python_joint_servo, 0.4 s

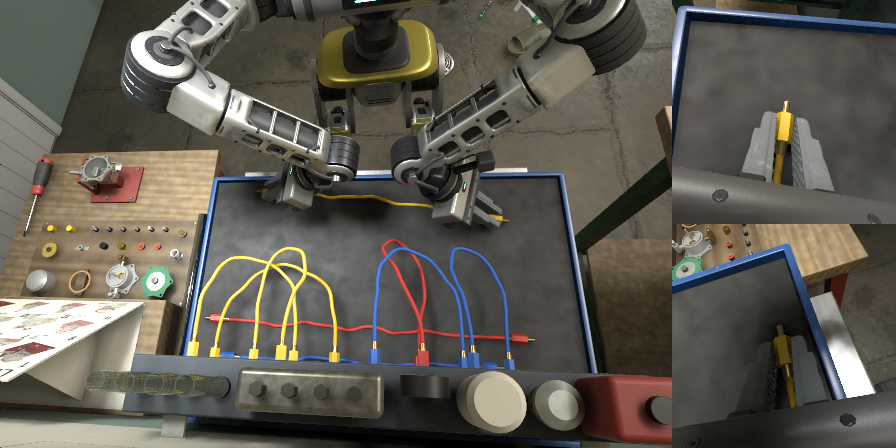R joints 113 20 -131 112 102 -102 0, 350 -236 15, -13 -73 -67, -98 18 0, 15. L joints 111 10 -128 102 85 -98 -24, 444 176 15, 24 70 -67, 95 -33 0, 15. Torso joints 429. Base. Camera 735 -30 748, -38 -10 -92, 4 99 -12
right.servo_j([1.977, 0.346, -2.279, 1.946, 1.778, -1.774, 0.000])
right.gripper.move(0.015)
left.servo_j([1.944, 0.175, -2.234, 1.779, 1.490, -1.703, -0.421])
left.gripper.move(0.015)
torso.move(0.429)
base.move(0.000, 0.000, 0.000)

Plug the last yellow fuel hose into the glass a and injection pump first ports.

right.servo_j([2.110, 0.378, -2.230, 2.022, 1.803, -1.824, -0.102])
right.gripper.move(0.000)
left.servo_j([2.058, 0.229, -2.173, 1.852, 1.506, -1.725, -0.521])
left.gripper.move(0.000)
torso.move(0.426)
